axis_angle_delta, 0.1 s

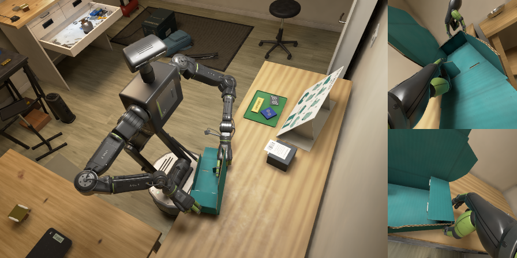R 401 -356 931, 9 10 -99, 98 -19 7, 60, tips 17 15 125, 25 90 125, 7 90 125, -10 41 66, -21 39 59. L 426 -83 857, 11 -36 -93, -33 86 -38, 0, tips 21 -86 80, 28 -142 99, 6 -40 64, -10 -38 58, -22 -38 54. Base. Camera 751 -705 2138, -36 49 -79, 87 47 -11

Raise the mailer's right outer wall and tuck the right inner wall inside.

right position: 0.0 0.1 0.0; rotation: 0.04 0.26 0.97 0.5; gripper: 4.1; thumb: 0.1 0.9 -0.1; index: 0.1 -0.3 0.0; middle: 0.0 -0.1 0.1; little: 0.0 0.1 -0.1
left position: -0.1 0.3 -1.2; rotation: 0.97 0.23 -0.02 1.9; thumb: 0.0 -0.2 -0.2; index: -0.1 0.7 0.7; ring: 0.0 0.0 0.0; little: 0.0 0.0 0.0
base: 0.0 0.0 0.0
